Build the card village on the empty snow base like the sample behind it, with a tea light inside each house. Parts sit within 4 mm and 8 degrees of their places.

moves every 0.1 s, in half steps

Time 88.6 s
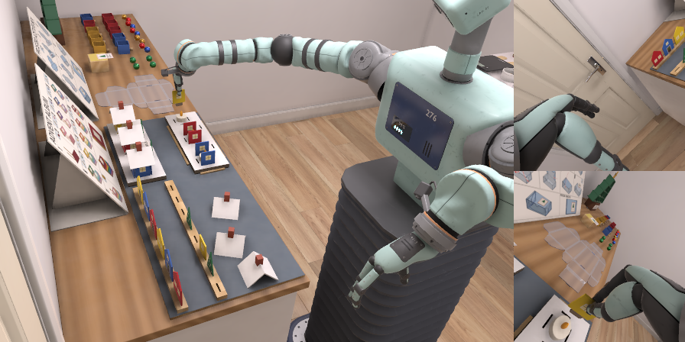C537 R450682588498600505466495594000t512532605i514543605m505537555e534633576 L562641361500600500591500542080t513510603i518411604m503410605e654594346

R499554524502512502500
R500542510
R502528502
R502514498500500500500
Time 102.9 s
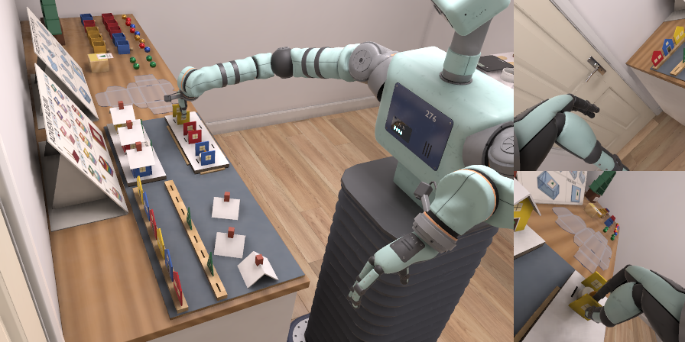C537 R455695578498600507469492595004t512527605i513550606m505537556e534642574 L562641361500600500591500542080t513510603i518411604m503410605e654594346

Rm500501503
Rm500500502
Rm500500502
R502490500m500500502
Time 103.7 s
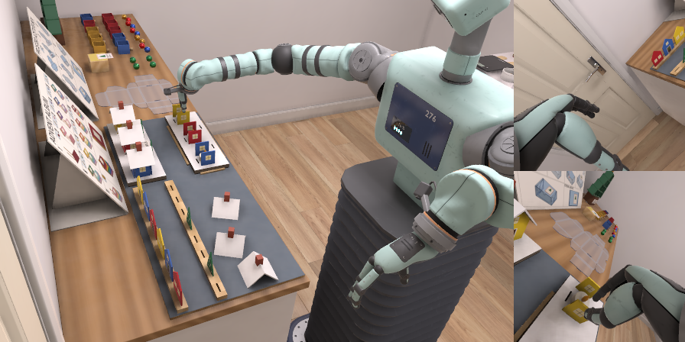C537 R455688578498600507469492595007t512526605i513552606m505537561e535639575 L562641361500600500591500542080t513510603i518411604m503410605e654594346

R501414466500482500500
R498416446500474500500m500499501
R497430430500466498500
R498444418500464498500
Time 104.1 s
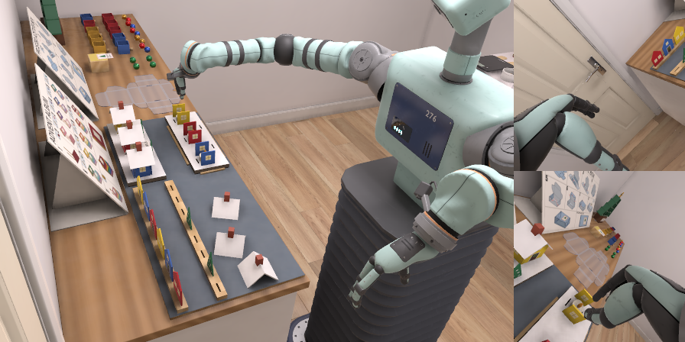C537 R454671567497600507451492587006t512526605i513552606m506536562e534632577 L562641361500600500591500542080t513510603i518411604m503410605e654594346

R496454412498464500500
R496462408498462500500
R496470406500462500500
R496478404500464500500
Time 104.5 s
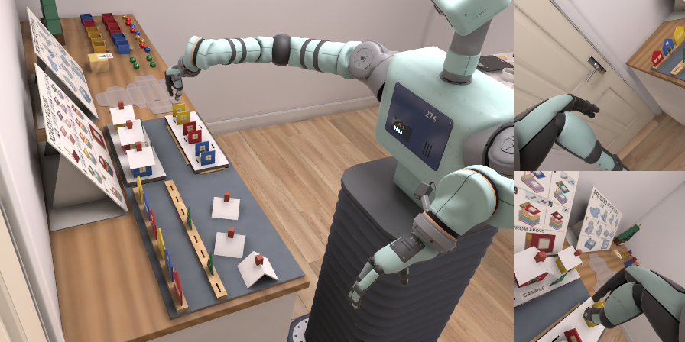C537 R452663546495600506429492570006t512526605i513552606m506536563e530632573 L562641361500600500591500542080t513510603i518411604m503410605e654594346

R496482404498464500500
R496486404498462500500
R496490404498462500500
R496492402498464500500
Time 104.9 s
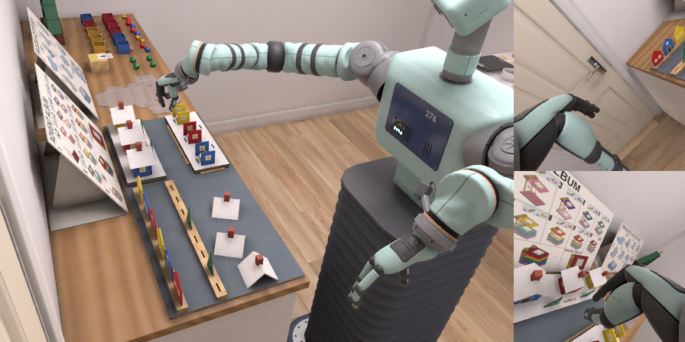C537 R451660525494600504412493547006t512526605i513552606m506536563e525635565 L562641361500600500591500542080t513510603i518411604m503410605e654594346

R496494402498464502500
R496500404498464502500
R496504404498462500500
R496508404500462500500
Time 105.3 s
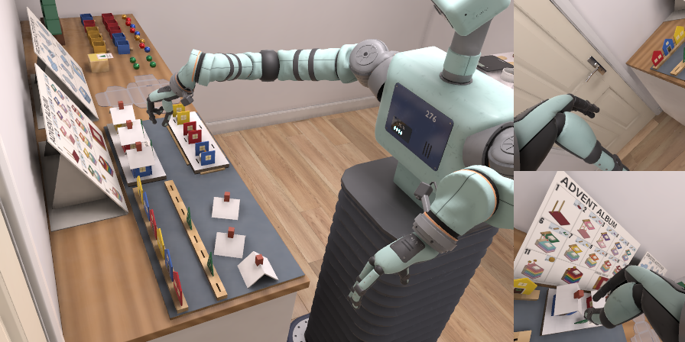C537 R449661503493600502402493521006t512526605i513552606m506536563e520638554 L562641361500600500591500542080t513510603i518411604m503410605e654594346

R496512404500464500500
R496518404498464500500
R496522408498462502500
R496532412498464502500
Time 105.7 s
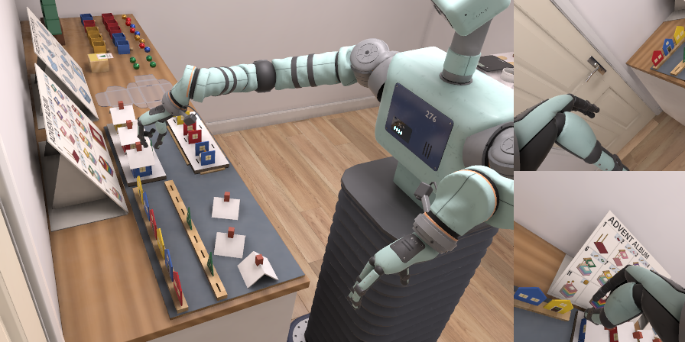C537 R448665481493600500401493492006t512526605i513552606m506536563e517641542 L562641361500600500591500542080t513510603i518411604m503410605e654594346

R496546418498466500500
R497560432498470500500
R498570456498480500500
R499572478498490500500
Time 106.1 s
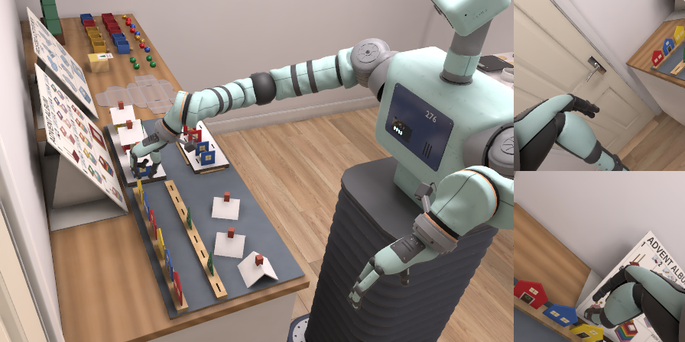C537 R446678466493600498404493471006t512526605i513552606m506536563e517645532 L562641360500600500591500542080t513510603i518411604m503410605e654594346

R502564494
R502550502
R502536504
R502520502
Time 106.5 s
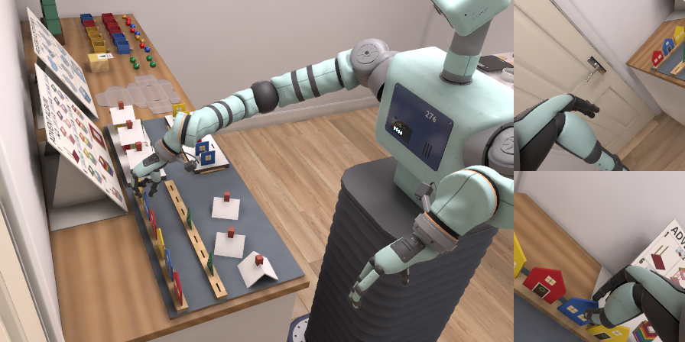C537 R446690464493600497405493470006t512526605i513552606m506536563e519650531 L562641361500600500591500542080t513510603i518411604m503410605e654594346

hold
hold
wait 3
R502498504
hold
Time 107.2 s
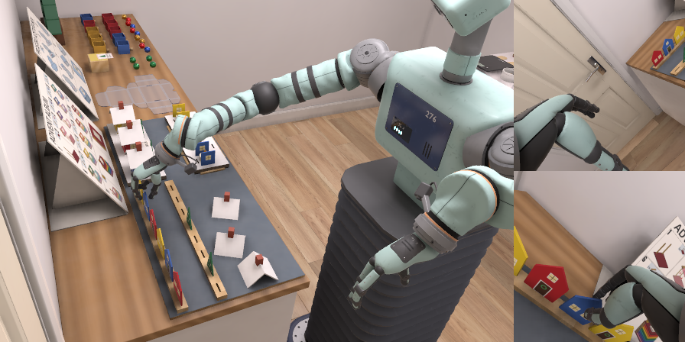C537 R446691465493600497405493470006t512526605i513552606m506536563e519651531 L562641361500600500591500542080t513510603i518411604m503410605e654594346

hold
hold
Rt501506500i501494500
hold
Rt500506500i501493500
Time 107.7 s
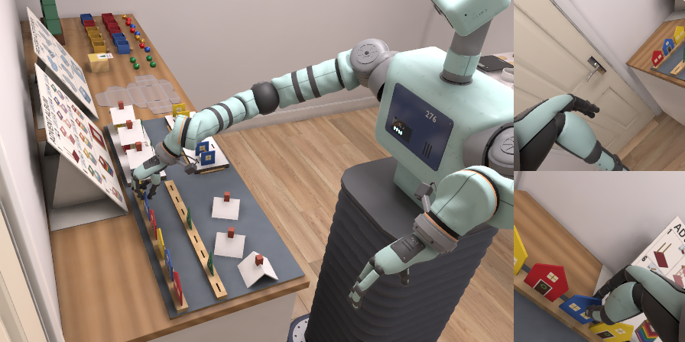C537 R446691465493600497405493470000t513530605i514548606m506536563e519651531 L562641361500600500591500542080t513510603i518411604m503410605e654594346

Rt500506499i501493499
R502490502t500505500
R502478502t500502499i500497499
R504466504t501506498i501493498m500500498
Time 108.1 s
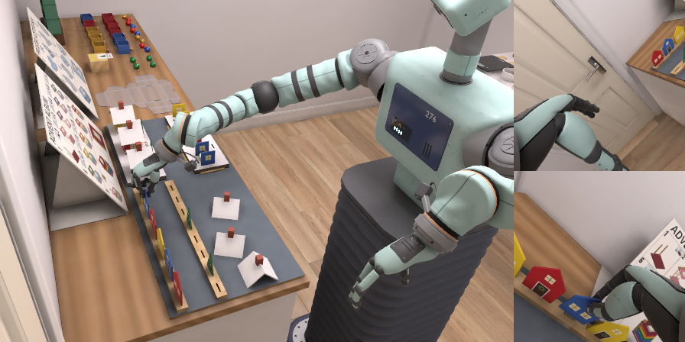C537 R446688465493600497405493470000t513532605i514545606m505536563e519650531 L562641361500600500591500542080t513510603i518411604m503410605e654594346

R510458510t501507497i502492497m500500497e493482516
R521454523t501508497i502491497
R532456545i501492497m500500497
R541464566m500500497
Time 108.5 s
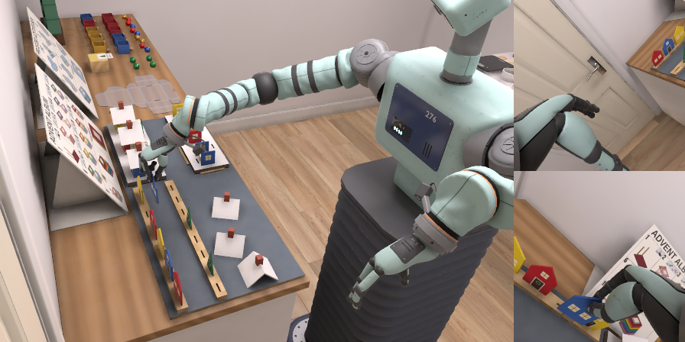C537 R452679472493600497405492470000t513533604i514544606m506536559e519647539 L562641360500600500591500542080t513510603i518411604m503410605e654594346

R547470580
R544476592m500500497
R540482596
R538488598
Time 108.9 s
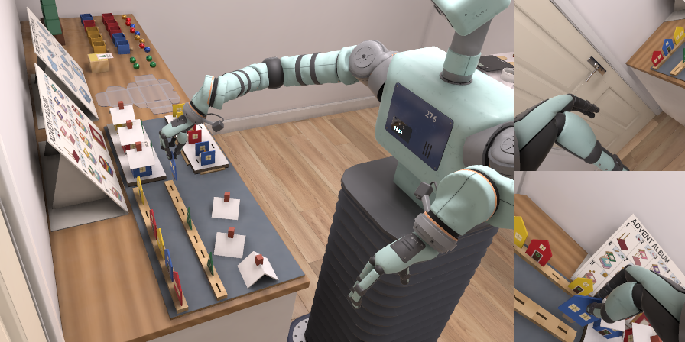C537 R461675491493600497405492470000t513533604i514544606m506536556e525644559 L562641361500600500591500542080t513510603i518411604m503410605e654594346

R534494600m500501498
R528498601
R526504601
R522510593
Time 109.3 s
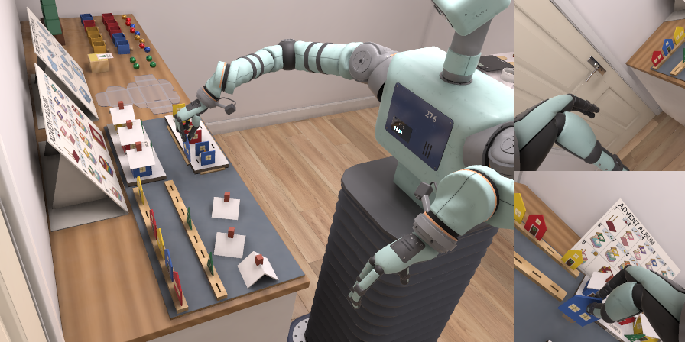C537 R467676513493600497405492470000t513533604i514544606m506537554e537637578 L562641361500600500591500542080t513510603i518411604m503410605e654594346

R519516581
R517524565502502498500
R516532543
R515532525
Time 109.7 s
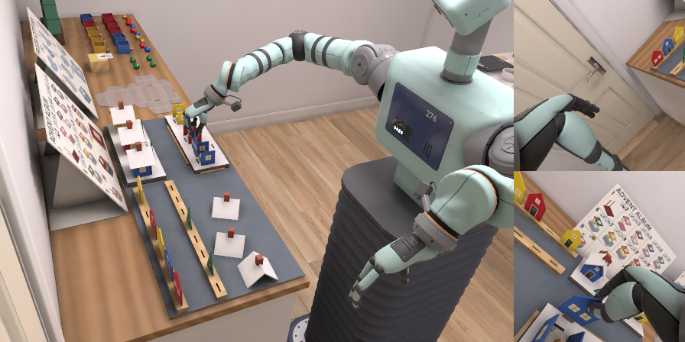C537 R470681525494600498405493471000t513533604i514544606m506537554e546632587 L562641361500600500591500542080t513510603i518411604m503410605e654594346

R511526513
R508516504
R506506502
R504500500
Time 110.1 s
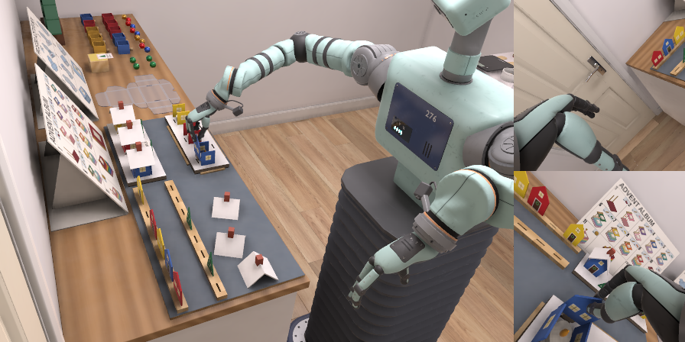C537 R472686526494600498405493471000t513533604i514544606m506537554e547634588 L562641361500600500591500542080t513510603i518411604m503410605e654594346

hold
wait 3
R502496498
hold
hold
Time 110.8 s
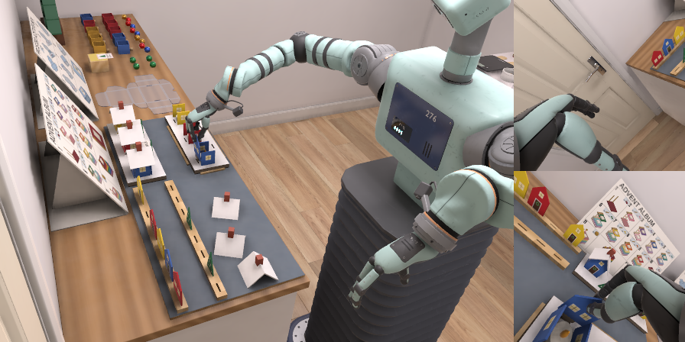C537 R471686526494600498405494471000t513533604i514544606m506537554e547634587 L562641361500600500591500542080t513510603i518411604m503410605e654594346

R502498500
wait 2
R506500502498498504500
R508502502496496510500
R506502502496496508500
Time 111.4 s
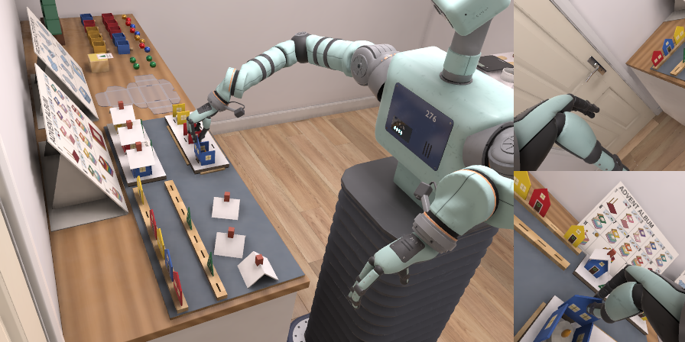C537 R472686526491599496405490469000t513533604i514544606m506537554e549635588 L562641361500600500591500542080t513510603i518411604m503410605e654594346

R504504502
R502508500
R502508500
R502508500
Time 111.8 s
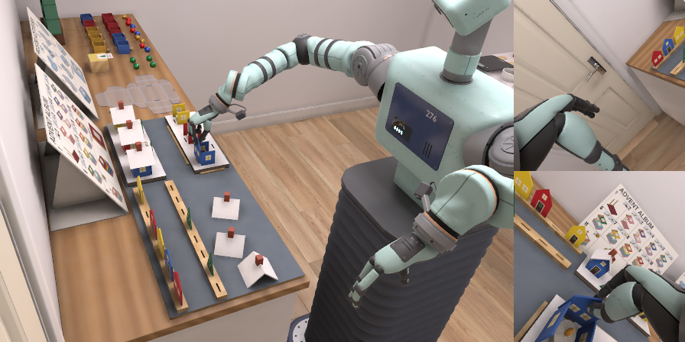C537 R472688526490599495406489469000t513533604i514544606m506537554e550636588 L562641361500600500591500542080t513510603i518411604m503410605e654594346

R502508500
R504508500
hold
hold
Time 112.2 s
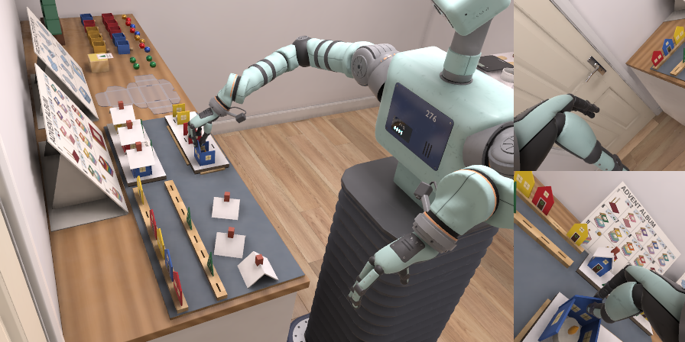C537 R472690526490599495406489469000t513533604i514544606m506537554e550638588 L562641361500600500591500542080t513510603i518411604m503410605e654594346

hold
Rt501504499i501496499
Rt499500500i500499500
Rt500499500i500501500
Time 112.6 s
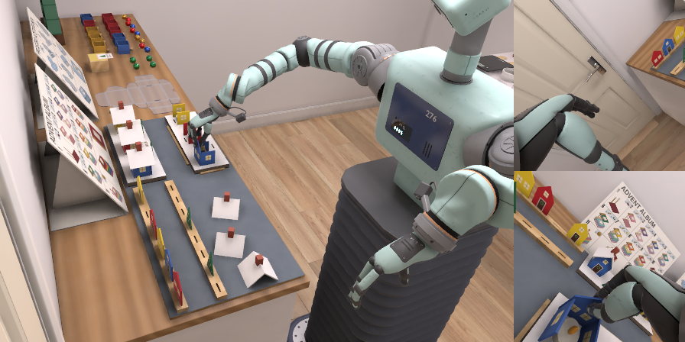C537 R472690526490599495406489469000t513533604i514545606m506537554e550638588 L562641361500600500591500542080t513510603i518411604m503410605e654594346

Rt500498500i500501500
Rt501498500i500502500
Rt500498500i499505500
Rt500494500i498513500m500499503
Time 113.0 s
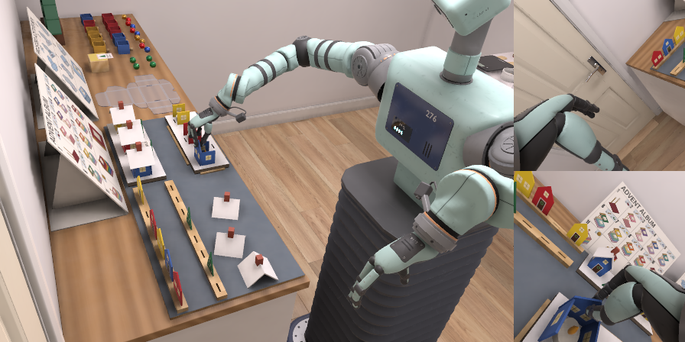C537 R472690526490599495406489469000t512529605i514545606m506537554e550638588 L562641361500600500591500542080t513510603i518411604m503410605e654594346

Rt500494499i498515499m500500505
Rt500497500i499506499m500499506
hold
R502490502t500501500i500497500m500499503
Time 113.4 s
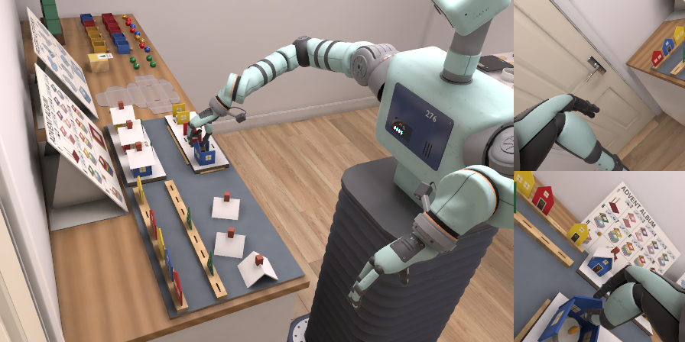C537 R472690526490599495406489469008t512525605i513554606m506536560e550638588 L562641361500600500591500542080t513510603i518411604m503410605e654594346

R502478502m500500502
R502462500
R502446496
R501438484
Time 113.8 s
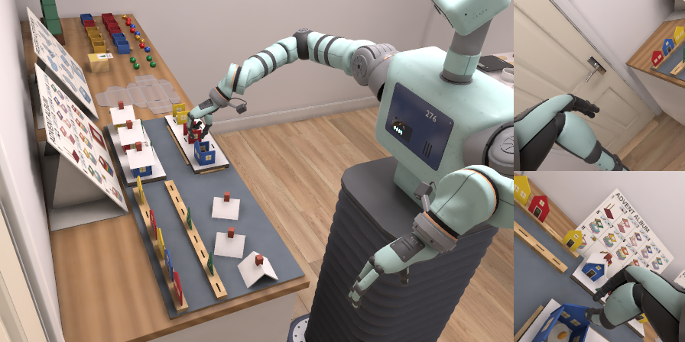C537 R472681525490599495406489469006t512526604i513553605m506536562e549632589 L562641361500600500591500542080t513510603i518411604m503410605e654594346

R499442466
R498450442
R499458420
R498466406
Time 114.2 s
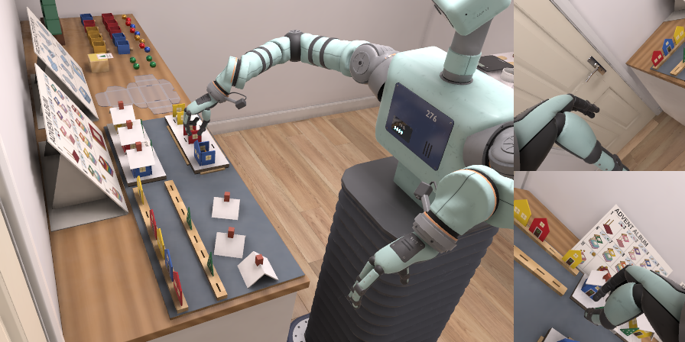C537 R472672511490599496406489469006t512526604i513553605m506536562e542632584 L562641361500600500591500542080t513510603i518411604m503410605e654594346

R498472400500500500500
R500480398500500498500
R500484398
R500488398500500500500
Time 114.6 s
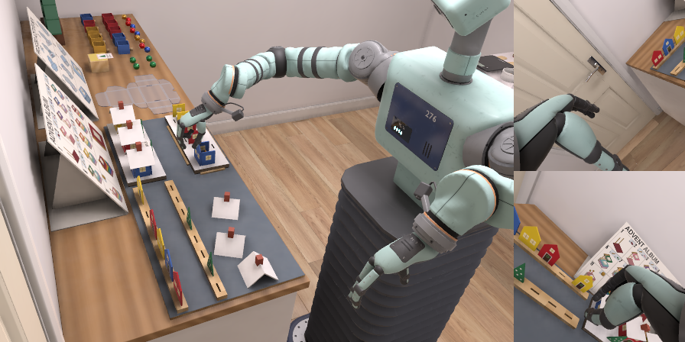C537 R471668489491600496405490469006t512526604i513553605m506536562e528639567 L562641361500600500591500542080t513510603i518411604m503410605e654594346

R500490398
R498494398500500500500
R498496398
R498498398500500500500
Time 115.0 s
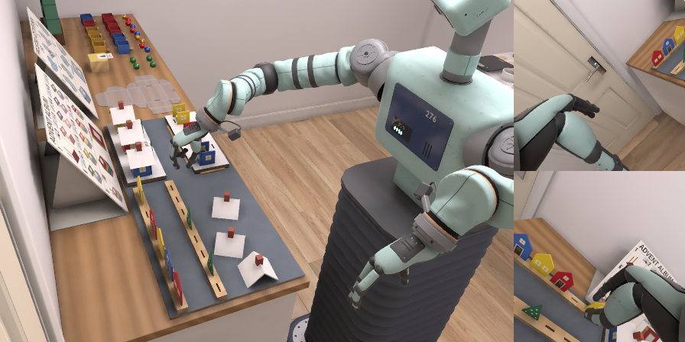C537 R470667465492600497405491469006t512526604i513553605m506536562e519643546 L562641361500600500591500542080t513510603i518411604m503410605e654594346

R498502398
R498504400500500500500
R500506400
R500512402498500500500
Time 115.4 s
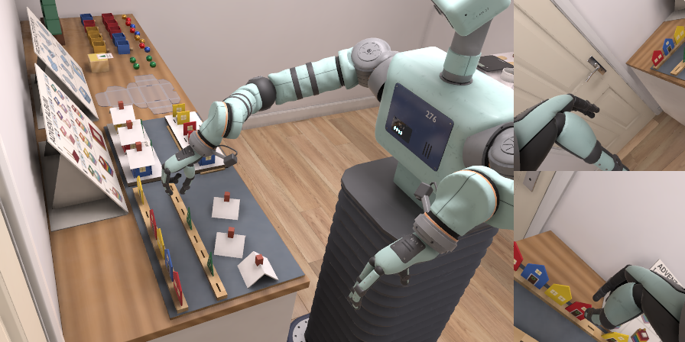C537 R469669445492600498405492469006t512526604i513553605m506536562e515644524 L562641361500600500591500542080t513510603i518411604m503410605e654594346

R498516402
R496524408
R498532416500500500500
R499542434
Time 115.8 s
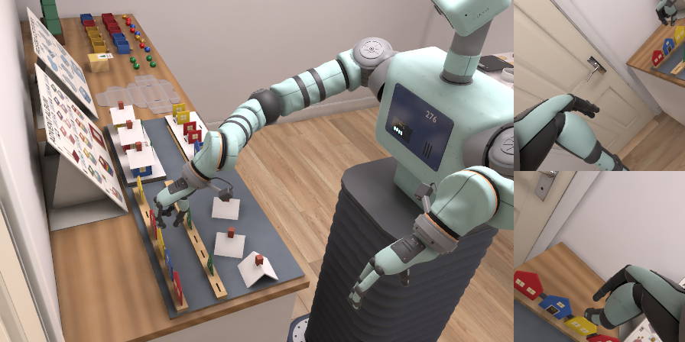C537 R468676422493600498405493469006t512526604i513553605m506536562e518642503 L562641360500600500591500542080t513510603i518411604m503410605e654594346

R498550458
R499552480
R500554496
R500544504
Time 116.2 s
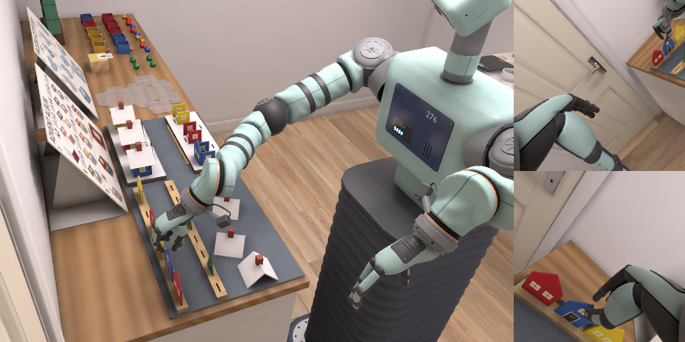C537 R468687417493600498405493469006t512526604i513553605m506536562e522644495 L562641360500600500591500542080t513510603i518411604m503410605e654594346

R500530506
R502518504
hold
hold
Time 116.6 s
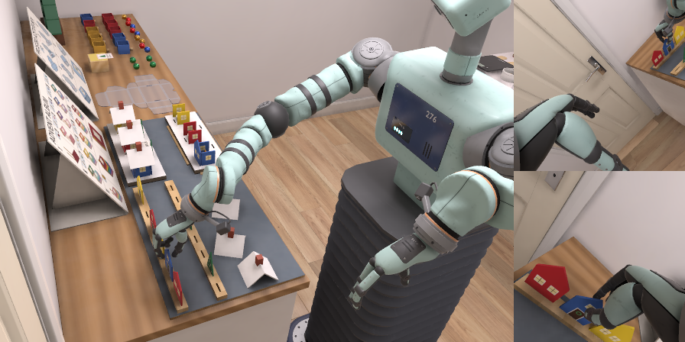C537 R468691417493600498405492469006t512526604i513553605m506536562e523646495 L562641360500600500591500542080t513510603i518411604m503410605e654594346

hold
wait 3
R500496506
hold
hold
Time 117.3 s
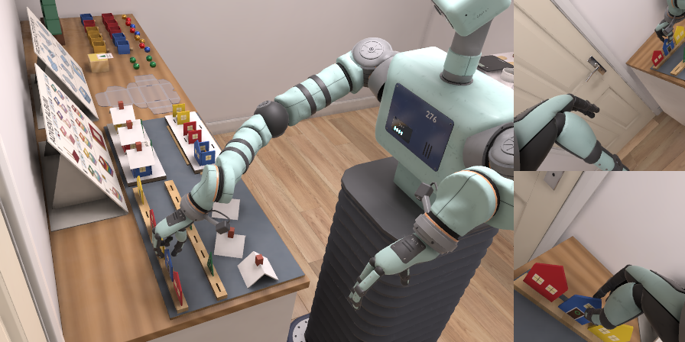C537 R468691418493600498405492469006t512526604i513553605m506536562e523646496 L562641360500600500591500542080t513510603i518411604m503410605e654594346

hold
Rt500504500i500495500
hold
Ri501494500
Rt500504500i501494500
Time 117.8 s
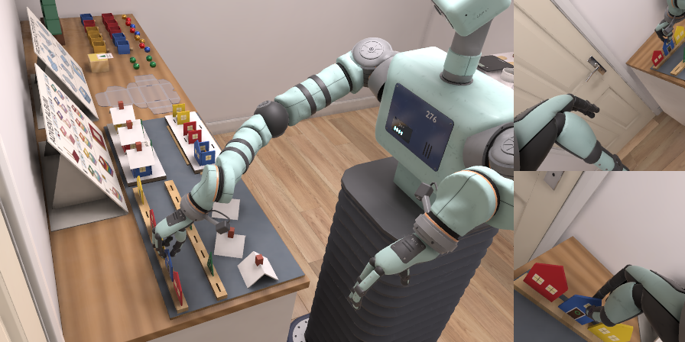C537 R468691418493600498405492469000t513529604i513547606m506536562e523646496 L562641360500600500591500542080t513510603i518411604m503410605e654594346

Rt500504500i501494499m500500501
Rt500504500
R502490502t501500500i500498499
R502478502t501504498i501495498m500500499
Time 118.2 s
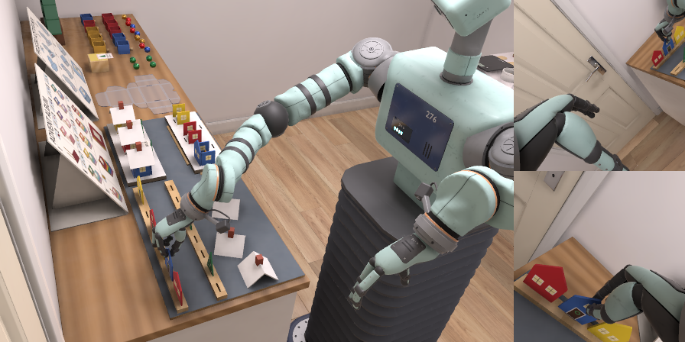C537 R468690418493600498405492469000t513531605i514544605m506536563e523646496 L562641360500600500591500542080t513510603i518411604m503410605e654594346

R502458506t501506498i501492498m500500497e490482506
R502440510i501493498e486476511
R503428524t500506498m500500497e483480523
R508422544t500507498i501493498m500500497e478486543
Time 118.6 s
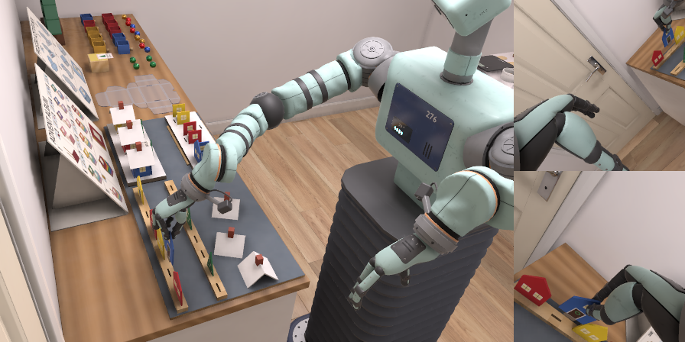C537 R468677421492600497405492469000t513530605i514541605m506536559e520642499 L562641360500600500591500542080t513510603i518411604m503410605e654594346

R511426567
R512436585i501496499m500500497
R514450597
R516462603
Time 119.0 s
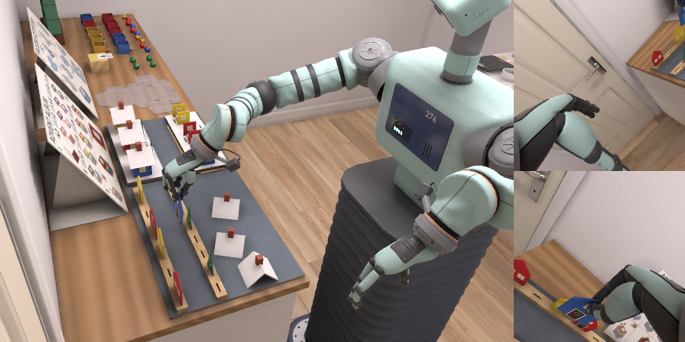C537 R471664439492600497405492469000t512531604i515543605m506536556e515642516 L562641361500600500591500542080t513510603i518411604m503410605e654594346

R518472605t501508498i501494498m500501498
R517478607
R515482609
R515488609
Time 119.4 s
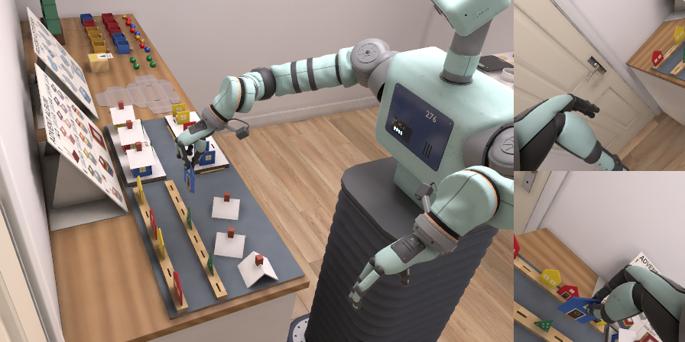C537 R475660462492600497405491469000t512532605i515543605m506537554e516643537 L562641361500600500591500542080t513510603i518411604m503410605e654594346

R517492607
R517494609
R517498609
R517502609
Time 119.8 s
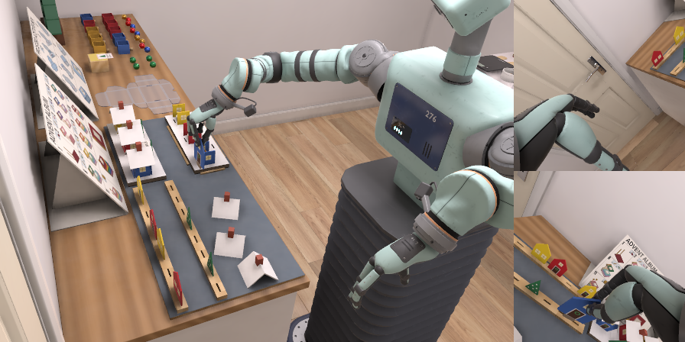C537 R479660485492600497405492469000t512532605i515543605m506537554e524640560 L562641361500600500591500542080t513510603i518411604m503410605e654594346

R515506607
R515510607
R517516607
R518520605
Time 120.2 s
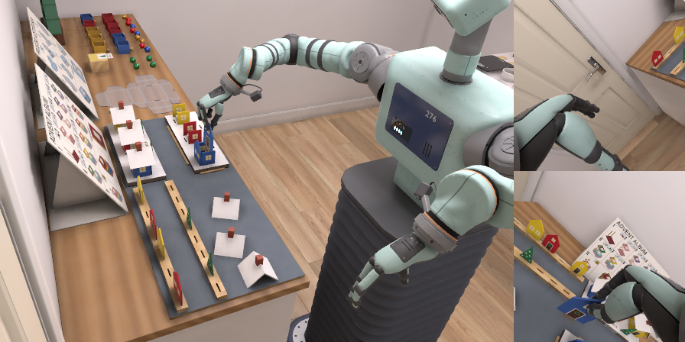C537 R482663509492600497405492469000t512532605i515543605m506537554e539634581 L562641361500600500591500542080t513510603i518411604m503410605e654594346

R516526601e581478566
R516536597
R514548587
R511558569t502507497
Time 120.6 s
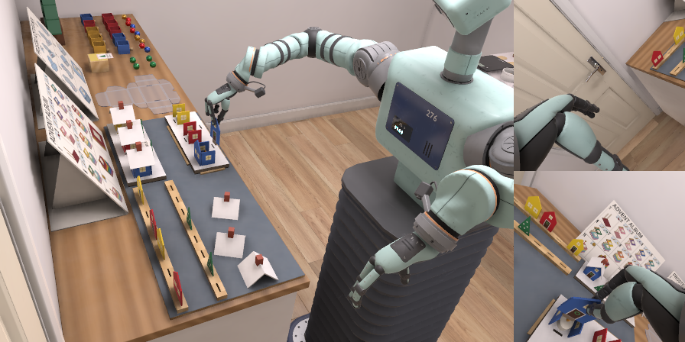C537 R485672528493600497405492469000t512532605i515543605m506537554e557632593 L562641361500600500591500542080t513510603i518411604m503410605e654594346

R506562544
R499558522
R496546506
R494530498
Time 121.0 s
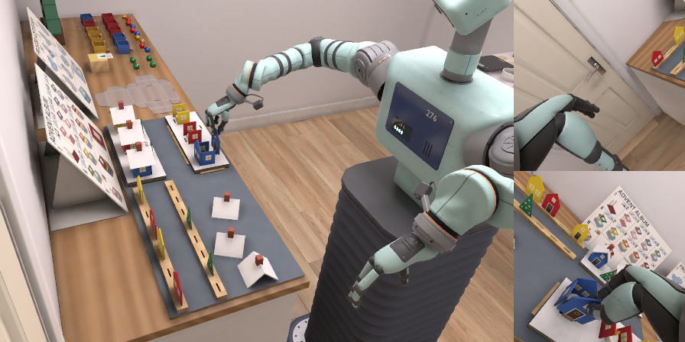C537 R485684533493600497405492469000t513531604i515543605m506537554e562639594 L562641361500600500591500542080t513510603i518411604m503410605e654594346

R496516496
hold
hold
hold
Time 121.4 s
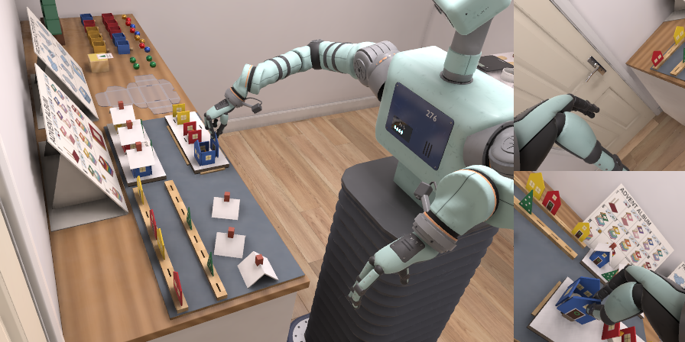C537 R484686532493600498405492469000t513531604i515543605m506537554e562641593 L562641361500600500591500542080t513510603i518411604m503410605e654594346

hold
hold
hold
R502496498
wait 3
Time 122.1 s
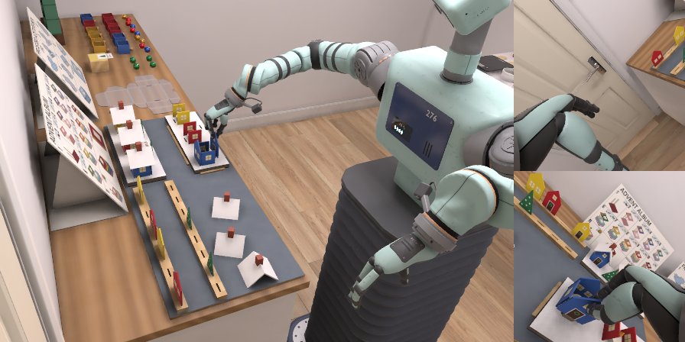C537 R484686532493600498405492469000t513531604i515543605m506537554e562641593 L562641361500600500591500542080t513510603i518411604m503410605e654594346

R500498500500504500500
R496500498500512500500
R496500498500512502500
R500500500
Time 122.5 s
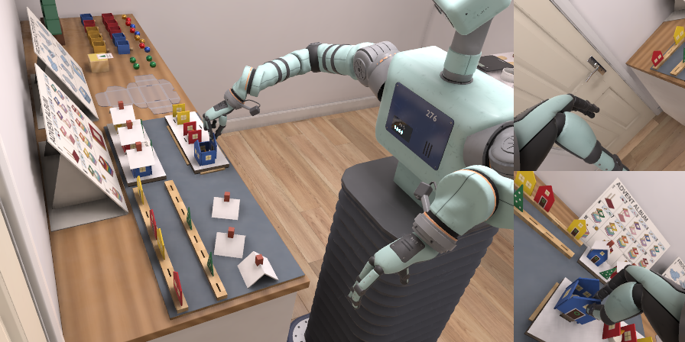C537 R483686532492600498403492475000t513531604i515543605m506537554e561643592 L562641361500600500591500542080t513510603i518411604m503410605e654594346

R502500500500502500500
R502502500
R502504500
R502506500
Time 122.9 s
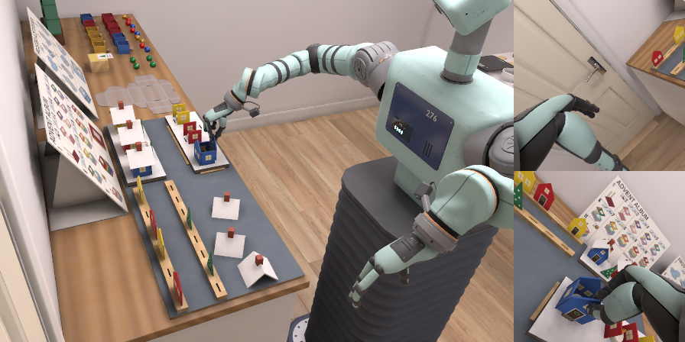C537 R483688531492600498403492476000t513531604i515543605m506537554e561644591 L562641361500600500591500542080t513510603i518411604m503410605e654594346

R502508500
R502508500
R502506500
R502504500t502508498i500495498
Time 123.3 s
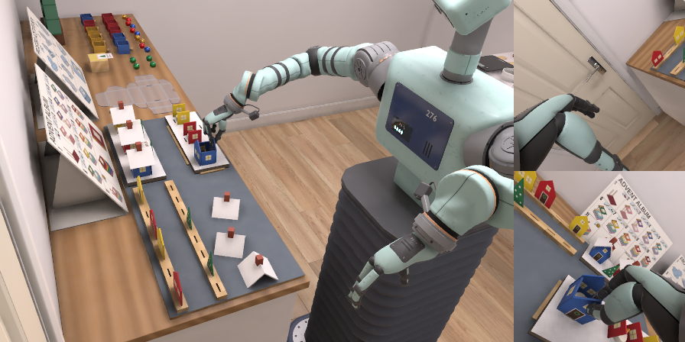C537 R483690531492600498403492476000t513531604i515542605m506537554e561646591 L562641361500600500591500542080t513510603i518411604m503410605e654594346

hold
hold
hold
hold
Rt501504499i500498500
